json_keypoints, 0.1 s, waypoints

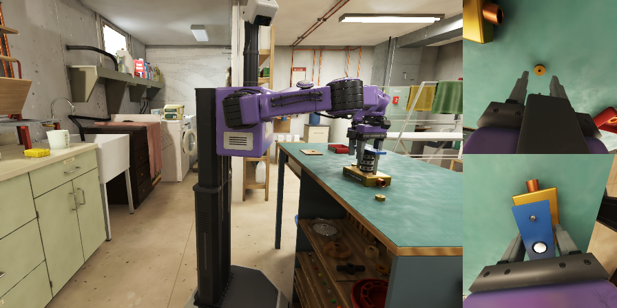R 509 43 99, 0 0 -100, -92 -40 0, 58. L 508 249 65, 0 0 -100, -49 87 0, 46. Base. Camera 260 -958 307, -28 93 -22, 96 29 0
{"right": {"points": [508.4, 43.2, 219.4, 544.3, 58.7, 99.4, 472.9, 27.4, 99.4]}, "left": {"points": [507.8, 248.7, 184.6, 492.1, 277.4, 64.6, 524.2, 220.2, 64.6]}, "base": [0.0, 0.0, 0.000]}

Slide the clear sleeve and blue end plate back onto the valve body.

{"right": {"points": [508.3, 42.8, 218.0, 542.6, 57.5, 98.1, 474.6, 27.8, 98.0]}, "left": {"points": [507.8, 248.1, 184.1, 492.1, 276.9, 64.1, 524.2, 219.7, 64.1]}, "base": [0.3, 0.0, 0.001]}
